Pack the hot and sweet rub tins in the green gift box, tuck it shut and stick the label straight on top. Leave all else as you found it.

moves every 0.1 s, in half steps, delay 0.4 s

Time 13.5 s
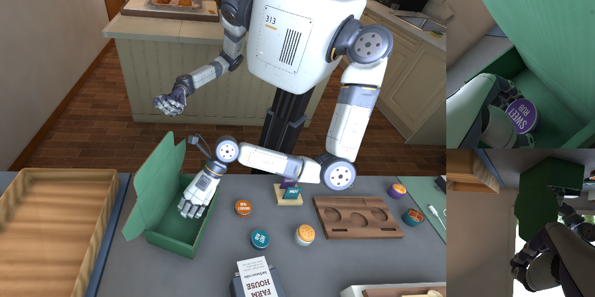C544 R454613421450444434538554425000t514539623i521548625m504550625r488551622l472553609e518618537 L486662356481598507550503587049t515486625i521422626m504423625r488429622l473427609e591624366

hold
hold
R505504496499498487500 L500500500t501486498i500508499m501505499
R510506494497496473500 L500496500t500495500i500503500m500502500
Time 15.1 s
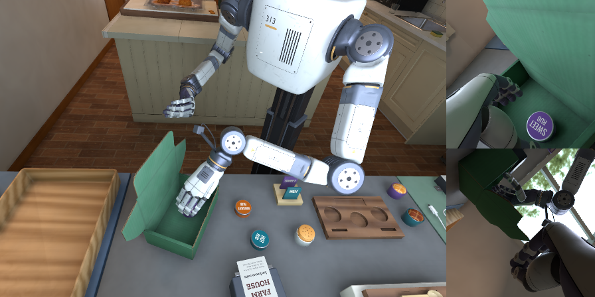C544 R463619416432487427573501432000t514539623i521548625m504550625r488551622l472553609e507613543 L490647354484599505563507577077t515499624i521407625m504407626r488407621l472408608e594618357

R516508491497492460500 L581504468485538492500
R516508491497492460500 L580508473485538492500
R516506491498492459500 L581514474488538492500
R513506491498492459500 L581520474486538491500
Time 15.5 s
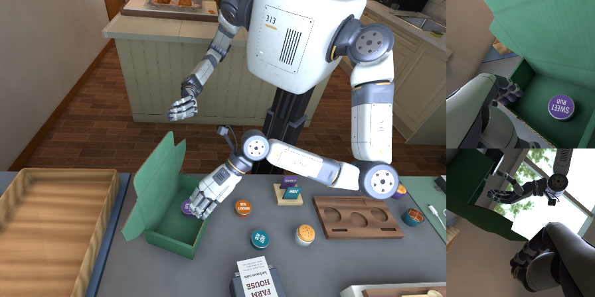C544 R467621414435504424574480436000t514539623i521548625m504550625r488551622l472553609e503611544 L504644348490599499581509558077t515499624i521407625m504407626r488407621l472408608e611609348

R513506491498492459500 L581524474486538491500
R513508491497492460500 L581526474486538491500
R515508492497492460500i501502500 L580530475488536492500
R515506492497492460500t500503499 L578532477486536493500
